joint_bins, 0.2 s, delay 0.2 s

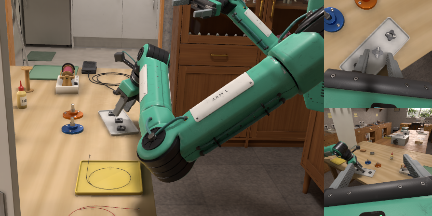R joints 35 36 -8 102 -75 64 -52, 642 -214 1078, 37 93 -7, 92 -36 17, 110. L joints 43 31 -50 107 -150 88 47, 644 153 808, 52 -4 -86, -8 -100 0, 38. Torso joints 565. Camera -66 1156 1285, 46 -81 -36, -86 -51 5

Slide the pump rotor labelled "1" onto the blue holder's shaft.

128 128 128 128 128 128 128 255 127 127 127 124 127 124 127 89 128
